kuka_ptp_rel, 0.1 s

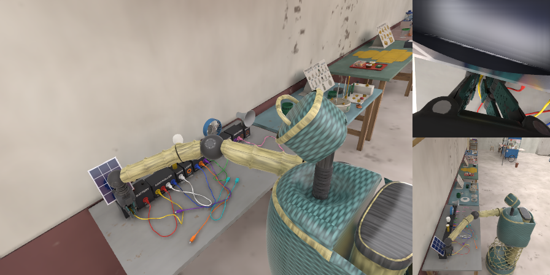R joints 103 -21 59 43 -55 -77 56, 825 365 54, -1 0 -100, 0 -100 0, 12. Torso joints 546. Base. Camera -153 532 976, 68 -51 -52, -66 -74 -14

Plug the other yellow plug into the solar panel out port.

PTP_REL {A1 0.05, A2 0.01, A3 0.01, A4 0.17, A5 -0.10, A6 0.30, A7 -0.07}
GRIP(23.8)
